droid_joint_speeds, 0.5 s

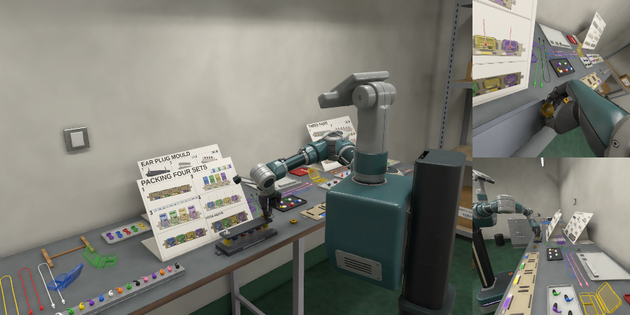R joints 101 48 -108 115 66 -105 136, 497 -225 80, 1 0 -100, 33 -94 0, 16, tips 9 28 123, 25 62 125, 5 57 123, -11 43 56, -22 42 51. Torso joints 603. Base. Camera -187 806 668, 60 -75 -27, -79 -61 -5

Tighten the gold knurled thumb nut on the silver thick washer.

[0.14, -0.18, -0.20, -0.24, 0.39, -0.01, 0.47, 1.00, 0.009, 0.001, -0.002, 0.000, -0.002, -0.001, 0.000, 0.003, 0.002, 0.000, 0.000, 0.000, 0.000, 0.000, 0.000, 0.004, 0.000, 0.000, 0.002]
